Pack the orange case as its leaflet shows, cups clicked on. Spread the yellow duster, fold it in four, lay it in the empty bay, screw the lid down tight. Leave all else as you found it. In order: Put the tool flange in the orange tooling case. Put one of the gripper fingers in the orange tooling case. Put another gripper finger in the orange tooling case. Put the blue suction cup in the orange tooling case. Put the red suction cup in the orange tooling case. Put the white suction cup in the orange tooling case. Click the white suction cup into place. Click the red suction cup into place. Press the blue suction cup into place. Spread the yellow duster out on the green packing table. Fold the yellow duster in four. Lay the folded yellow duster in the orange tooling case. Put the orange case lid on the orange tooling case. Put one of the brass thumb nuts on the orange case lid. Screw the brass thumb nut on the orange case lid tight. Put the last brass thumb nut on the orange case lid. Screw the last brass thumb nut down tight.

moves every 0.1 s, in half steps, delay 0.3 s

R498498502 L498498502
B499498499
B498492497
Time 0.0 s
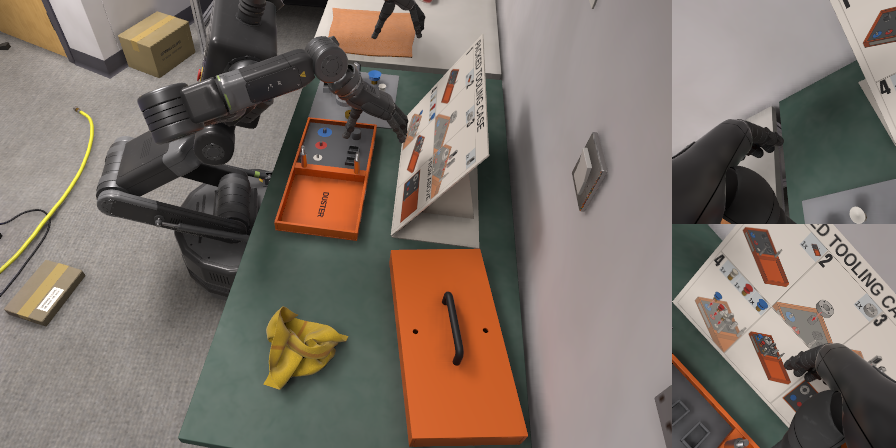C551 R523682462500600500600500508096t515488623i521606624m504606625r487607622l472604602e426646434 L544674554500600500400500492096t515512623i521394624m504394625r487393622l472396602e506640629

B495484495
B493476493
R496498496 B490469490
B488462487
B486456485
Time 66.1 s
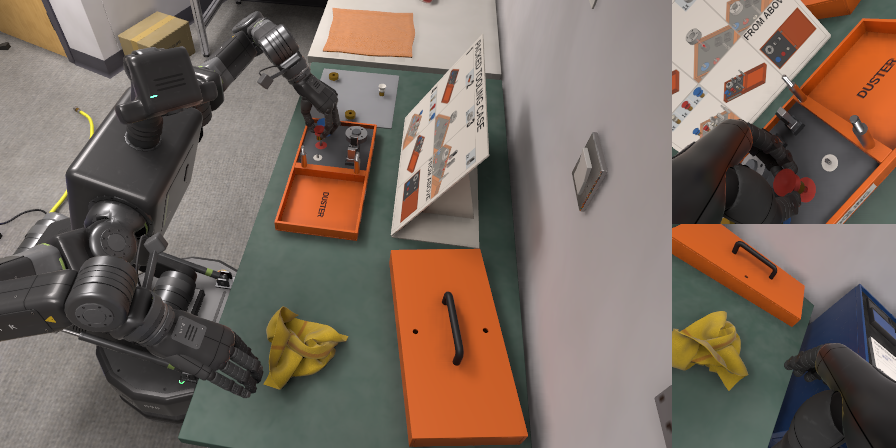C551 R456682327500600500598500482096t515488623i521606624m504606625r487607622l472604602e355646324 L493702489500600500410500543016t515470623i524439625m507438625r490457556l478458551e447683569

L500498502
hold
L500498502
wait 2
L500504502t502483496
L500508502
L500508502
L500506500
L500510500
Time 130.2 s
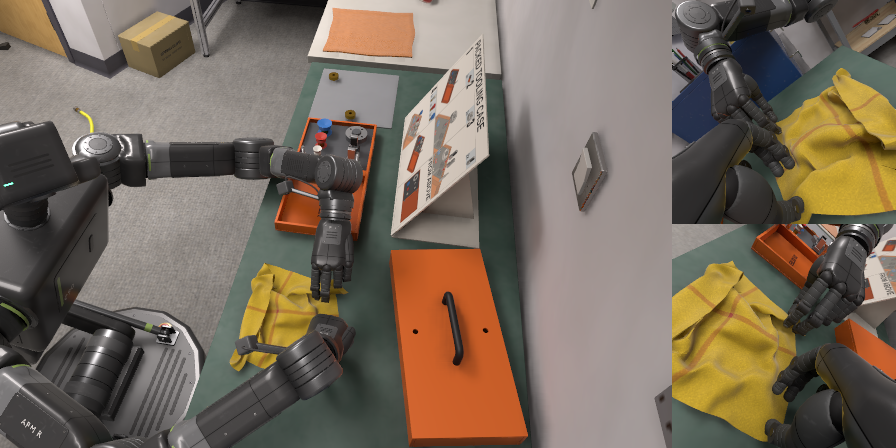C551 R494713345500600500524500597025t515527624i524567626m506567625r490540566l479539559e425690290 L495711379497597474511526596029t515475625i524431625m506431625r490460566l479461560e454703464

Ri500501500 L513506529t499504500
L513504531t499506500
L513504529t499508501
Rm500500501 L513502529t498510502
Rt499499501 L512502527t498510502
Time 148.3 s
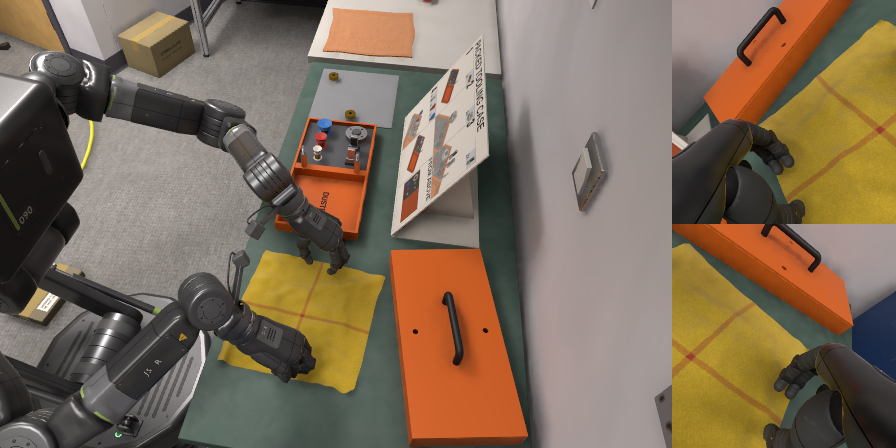C551 R478714343499600500598501480034t515522624i523571626m506571625r490540566l479539560e395685299 L494714395500600500407500536034t515478624i524429625m506429625r490460566l479461560e436685473

hold
hold
hold
Rt500504501i500495500m500496501 Lt500495500i500504500m500505500
Rt500504500
Rt500505500i500495500m500496500 Li500504500
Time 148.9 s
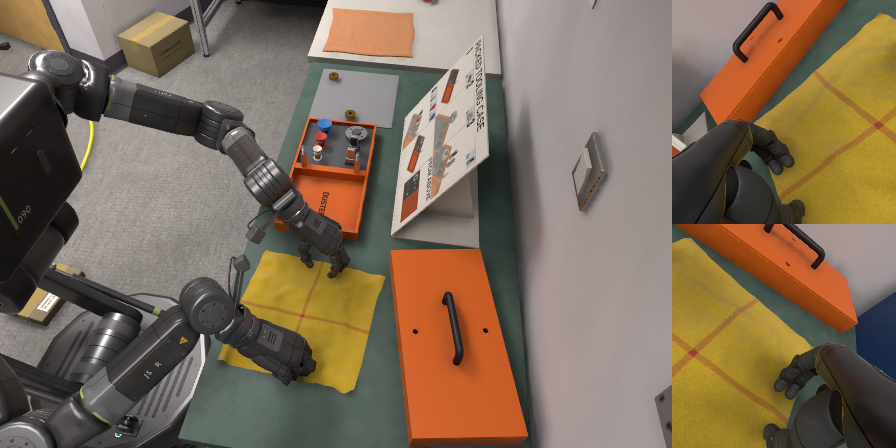C551 R478715343500600500598500480034t515522624i523571625m506571625r490540566l479539560e394685299 L494715395500600500407500536034t515478624i524429625m506429625r490460566l479461560e436685473

Rt500506500i500495500m500495500 Lt501495500i500504500m500504500
Ri500495500m500495500 Lt501495500i500504500m500504500
Rt501506500i500494500m500495500 Li500504500m500504500
Rt501507500i500494500m500495500 Lt501495500i500504500m500504500
Rt501507499i500494499m500495500 Lt501494500i500504500m500504500
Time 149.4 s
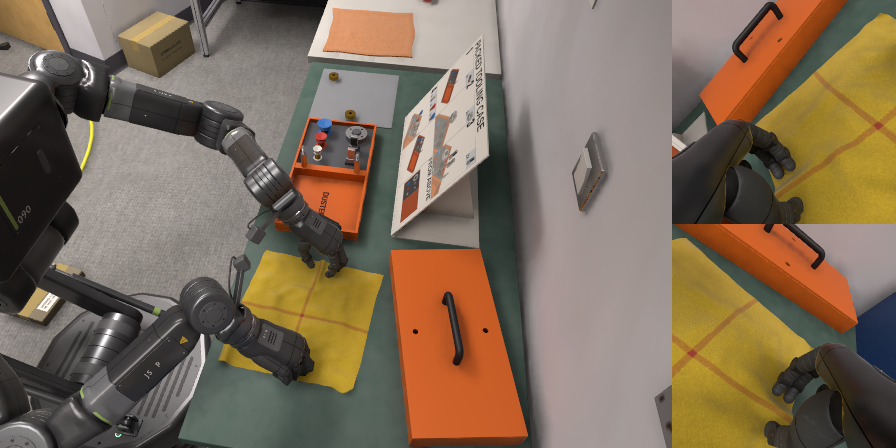C551 R478715343500600500598500480023t514526625i523564626m506564625r490540566l479539560e394685299 L494715395500600500407500536024t514474625i524435625m506436625r490460566l479461560e436685473

Rt500507499i500494499m500495500 Li500504500m500504500
Rt500507499i500495500m500495500 Lt501493499i500504500m500504500
Ri500496500m500496500 Lt501493499i500505500m500504500
Rt500505500i500496500m500496500 Li500505500m500504500
Rt500505500i500495500m500496500 Lt500496500i500505500m500504500
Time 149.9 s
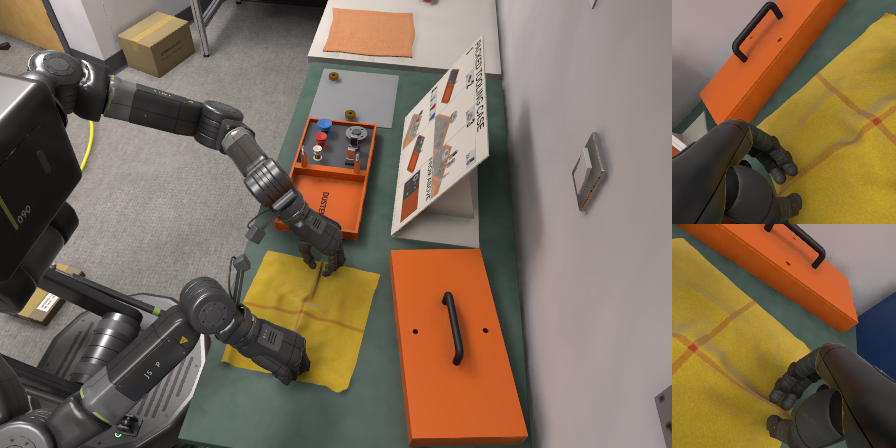C551 R478715343500600500598500480009t515532624i523555625m506557625r490540566l479539560e395685299 L494715395500600500407500536015t514470625i524441625m506441625r490460566l479461560e436685473

Rt500501500m500496500 Lt500496500i500505500m500504500
Ri500495499m500495500 Lt500496500i500505500m500504500
Rm500495500 Lt500494500i500505499m500505500
Rt501508498i499497499m500499499l500500499 Lt500493500i500505499m500505500
Rt501515496i498495498m500497497r500500497l500500498 Lt500498499m500505500
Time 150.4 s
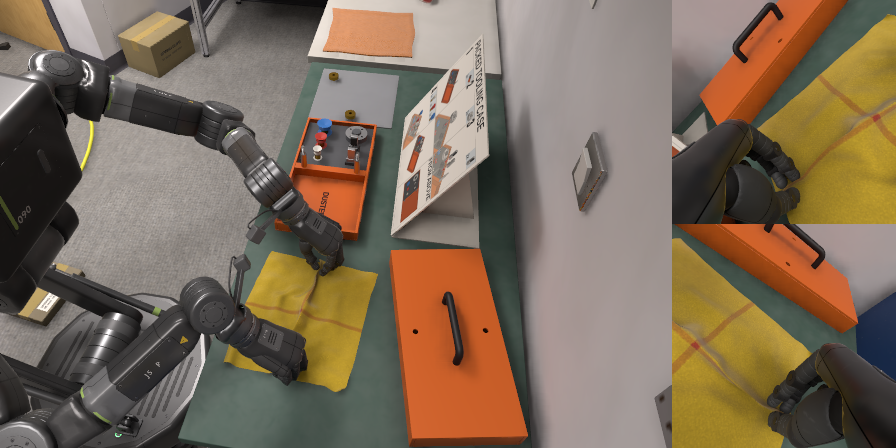C551 R479715343500600500598500480001t515535625i524550626m506550625r490540566l479539560e395685299 L494715395500600500407500536003t515465625i524448626m506446625r490460566l479461560e436685473

Rt502520494i497492497m499495496l501500497 Lt500492498i499503499m500503499
Rr500500497 Lt501486496i497506498m499506497r500500498l500499498
Rr500500497l501501497 Lt502480494i497508497m499507496r500500497l501500497
Rr500500497 Lt502479493m499508496r500500497l501499497
Rr500500497l500500498 Lr500500497l501499497
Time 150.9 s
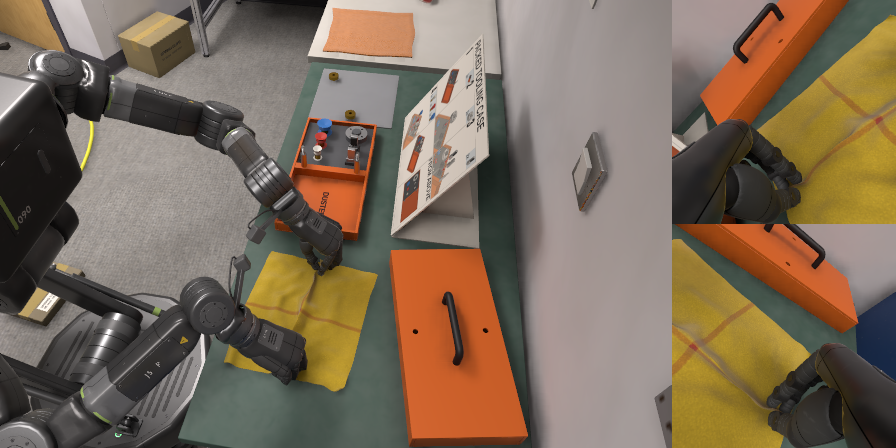C551 R478715343500600500598500480000t515536625i524550626m506550625r490540563l479539557e395685299 L494715395501600500407501536000t515465626i525451625m506450626r490460566l479461560e436685473

Rr500500497l500500498 Lr500500497
Rl500500498 Lr500500497l500500498
Rr500501498l500501498 Lr500500497l500500498
Rr500501498l500501498 Ll500500498
R498506500 Lr500499497l500499498
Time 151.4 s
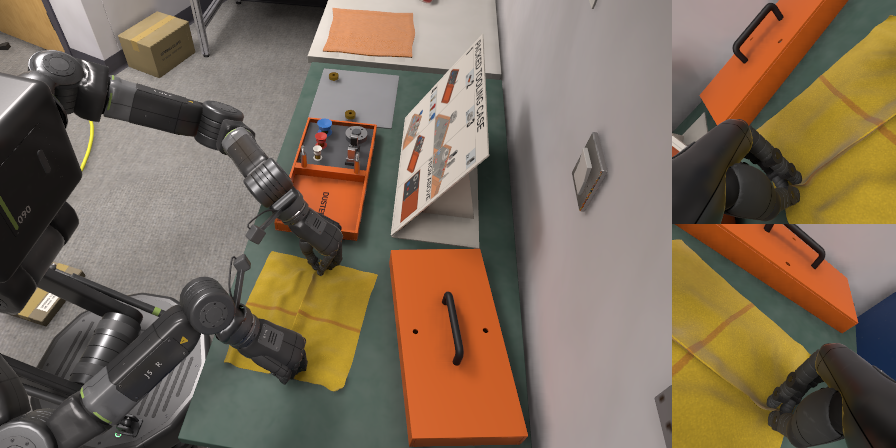C551 R478715343500600500598500480000t515536625i524549625m506550625r490540559l479540553e395685299 L494715395500600500407500536000t514464626i525451625m506449626r490459561l479460555e436685473

R498498500r500501499l500501499 L498500504l500499498
R498488500 L498488504r500499498
R498470500r499502499 L498470502r500499499l500499499
R498454502t502517494 L498454502r500499499l500499499
R496454502 L496456502
R496466502 L498468502r499499499
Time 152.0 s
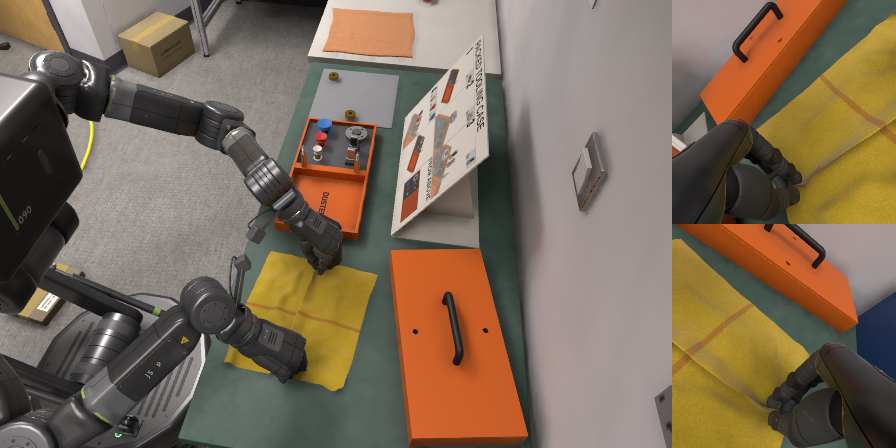C551 R478715343499600500598501480000t515536625i524549625m506551625r490541557l478542551e395685299 L494715395500600500407500536000t514464625i525451625m506449626r490459557l478459552e436685473

L500482500
R500494500 L500492500
hold
hold
hold
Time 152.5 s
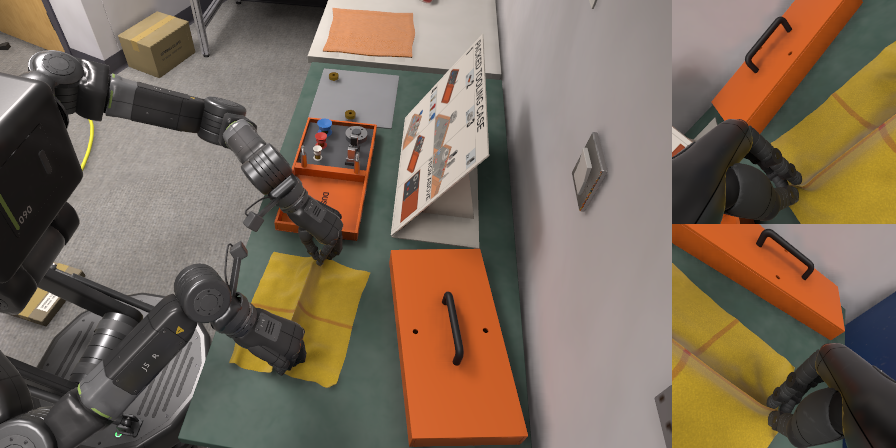C551 R478706343499600500598501480000t515536625i524549625m506551625r490543556l478542551e397682298 L494706395500600500407500536000t513463625i525452625m506450626r490457556l478458551e438682472

R498498502
R496496502 L496496502
R486484503500496500500 L484486505500502500500
R473470506500490498500 L467470509
R459452508500486498500 L451452514500504498500
R449442510500482500500 L438440517500504500500e504482524
R445436511498480500500 L432434516500506500500e504478524
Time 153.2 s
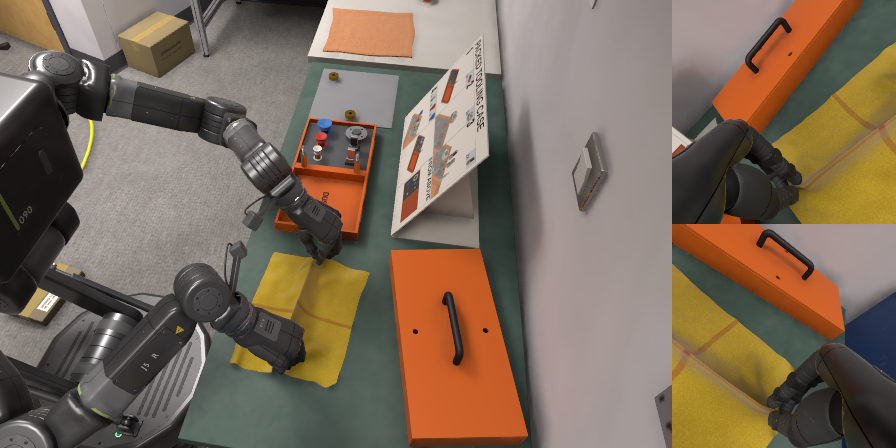C551 R478705343499600500598501481000t515536625i524549625m506551625r490543556l478542551e396682298 L493706395500600500407500537000t513463625i525452625m506449626r489457556l478458551e438681473

R443434511500480502500 L430434518e504476518
R443434511500480502500 L430434518500506502500
R447440509500480502500 L434440516500506502500
R459460506500484500500 L449458514
R478486504500488500500 L469486509502502500500
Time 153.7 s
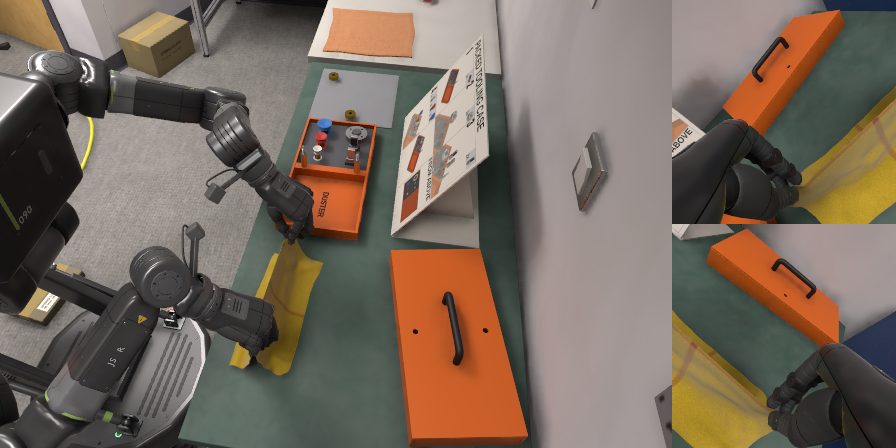C551 R464690345500600500600500497000t515536625i524549625m506551625r490543556l478542551e393676292 L477690399501600500408501540000t513463625i525452625m506450626r489457556l478458551e438677479

R506522499 L504522502
R535548493 L532548497
R557560489500500502500 L555558493
R569558486 L569558490
R571556486 L573556488
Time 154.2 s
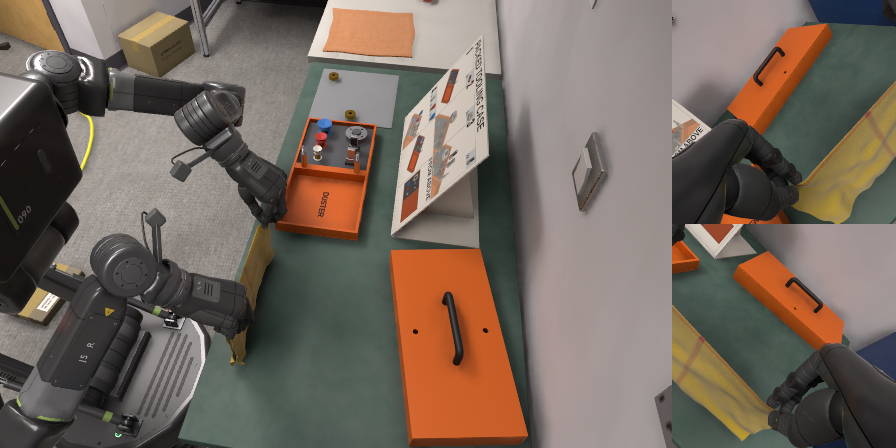C551 R458685347501600500600499508000t515536625i524549625m506551625r490543556l478542551e391675290 L469685401501600500410501543000t513463625i525451625m506450626r489457556l478458551e438676480

R574556484e516512520 L575556489
R574554484 L573552488
R574550484 L573550488
R571550486 L573548490
R567546486 L571546490
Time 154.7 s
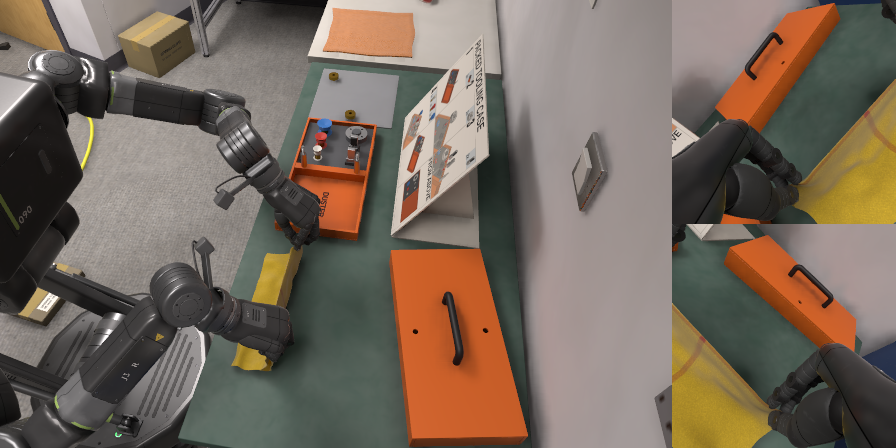C551 R475700344499600500600501508000t515536625i524549625m506551625r490543556l478542551e394679294 L485699398500600500410500543000t513463625i525451625m506450626r489457556l478458551e437680478

R564538485 L565536492
R555528487 L557526493
R543518490 L543516496
R529510492 L530510499
L516504499
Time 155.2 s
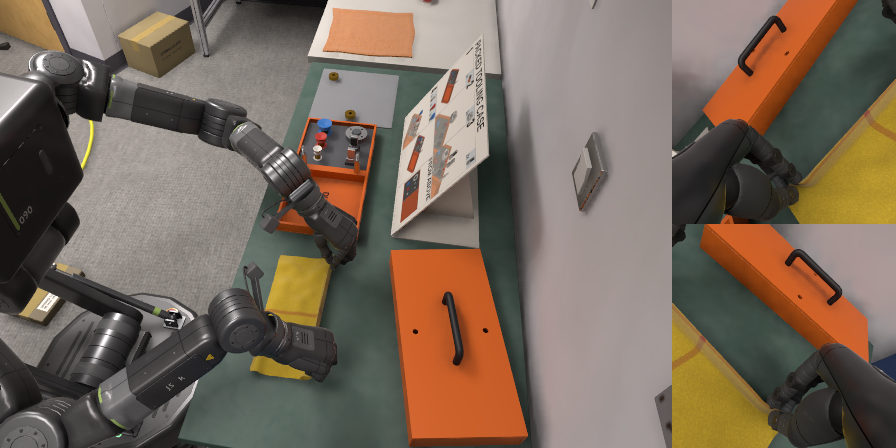C551 R493712340499600500600501508000t515536625i524549625m506551625r490543556l478542551e402681303 L504711395500600500410500543000t513463625i525451625m506450626r489457556l478458551e438681468

R504502498
hold
hold
hold
Ri498492497m500494497 Lt503481494
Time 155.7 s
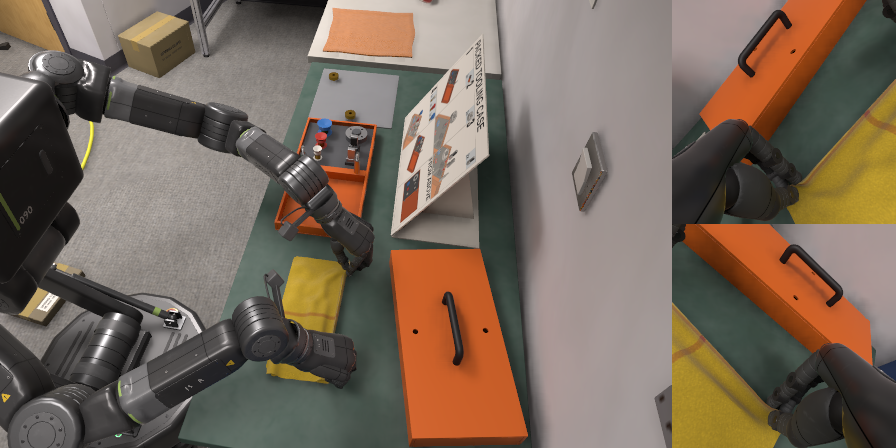C551 R499713339500600500600500508000t515536625i524549625m506550625r490543556l478542551e404680306 L509713394500600500410500543000t513463625i525451625m506450626r489457556l478458551e439680466

Rt501510496i499499499m500500498r500499502l500500501 Lt502489496i498501499m500501498r500501502l501501502
Rt500498499i500510501m500510500r500498506l501498505 Lt502502498i500490500m501490499r501502506l501503504
Rt500491500i499515500m500516501r501497507 Lt502510499i499485500m500484500r501503507l500501505
Rt499488500i500517500m500515501r500499507l500499503 Lt501512500i500483499m500485500r500501507l500501504
R498496502i500512499l500500502
Rt500497500i500505500m500503500r500500502 Lt500503500i500495500m500497500r500500502l500500502
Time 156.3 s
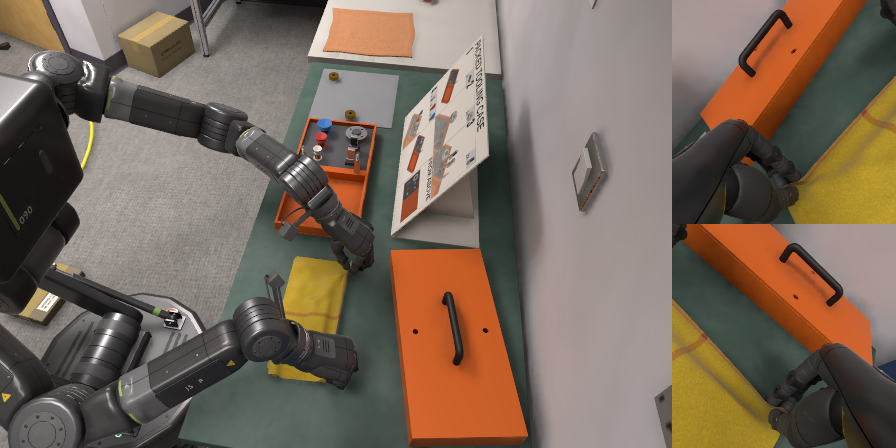C551 R499714339500600500600500508008t515535624i524556626m506559625r490540561l479540555e404680306 L509714394501600500410500543008t515465624i524444625m506441625r490460561l478460555e439680466

Rr500500502l500500502 Lr500500501
Rr500500501 Lm500501500r500500501l500500502
hold
Rl501500501
L498496502l501501501
Rl500499501
R498496502l500499501
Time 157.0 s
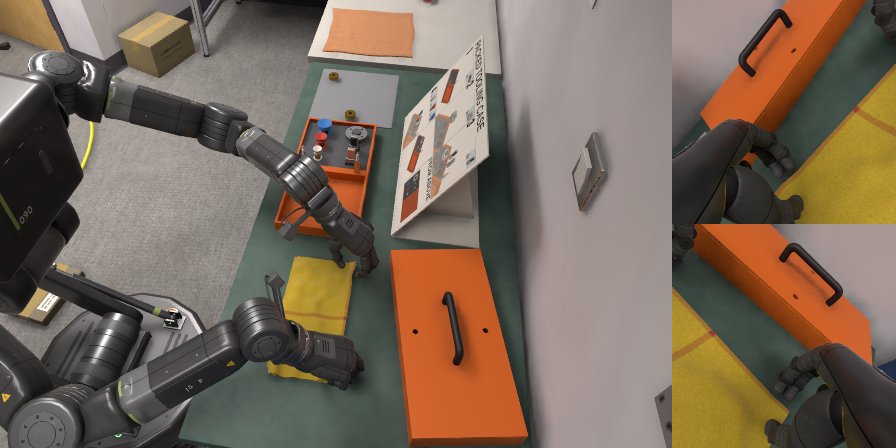C551 R499714339500600500600500508026t515526624i524568626m506568625r490540566l478539559e404680306 L509714394501600500410500543026t515474624i524433625m506433625r490460566l479461560e439680466

L498496500
hold
R498494500 L498494500
R500490500 L500490502
R500480500 L500480502e506484501
R502458500 L502458500
R504432500t500496500i500503500m500503500 L504434500500502500500t500504500i500496500m500496500
R502420502500496500500t500493500i500507500m500506500 L500422500500504500500t500507500i500493500m500493500
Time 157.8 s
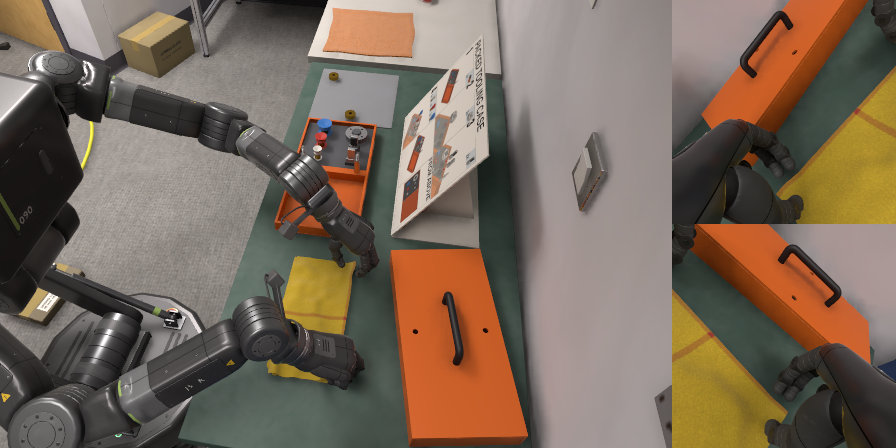C551 R499712339500600500600500508026t515526624i524568626m506568625r490540566l478539560e404680306 L509712394501600500410500543026t515474624i524433625m506433625r490460566l479461560e439679466

R492424505500490500500m500506500 L492424501500508500500
R469444509500480500500 L468444503500520500500
R449464514500472500500 L447462505500530500500
R436476518500464500500e471500463 L433476508500536500500
R434480520500464500500 L433480506500536502500
